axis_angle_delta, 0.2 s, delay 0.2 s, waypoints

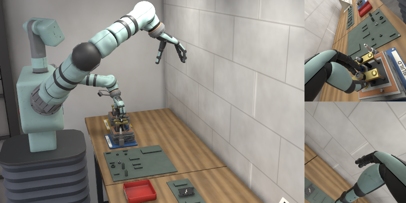R 484 -282 1465, 0 0 -100, 100 0 0, 81, tips 13 -10 103, 18 89 104, 3 90 105. L 377 392 1022, -1 1 -100, -43 90 1, 22, tips 13 -22 104, 20 -57 106, 5 -57 105. Base. Camera 86 -1640 1756, 22 93 -30, 97 -24 -3

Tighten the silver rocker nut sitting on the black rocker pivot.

right position: 0.1 0.0 0.0; rotation: 0.25 0.97 -0.08 0.1
left position: 0.0 -0.1 0.1; rotation: -0.01 -0.03 1.00 24.0; thumb: 0.0 0.0 0.0; index: 0.0 0.0 -0.1; middle: 0.0 -0.1 0.0
base: -0.1 0.0 0.0
